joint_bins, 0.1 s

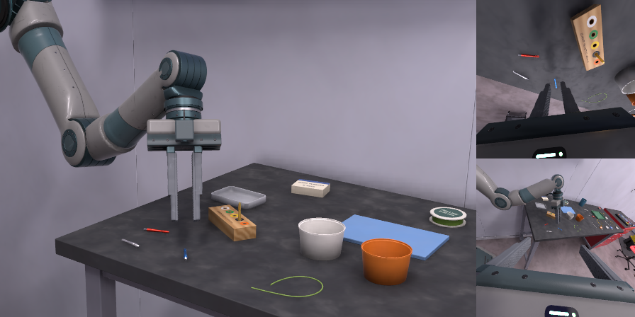R joints 4 80 12 132 -76 52 -31, 501 -302 277, 52 67 -53, 86 -44 27, 128. L joints 45 -13 -2 83 10 -106 146, 757 18 58, 32 -35 -88, 74 67 0, 26. Torso joints 708. Camera 1570 -933 519, -57 77 -28, 80 60 1

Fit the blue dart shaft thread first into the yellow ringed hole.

128 128 128 128 128 128 128 255 128 128 128 126 128 130 128 52 128
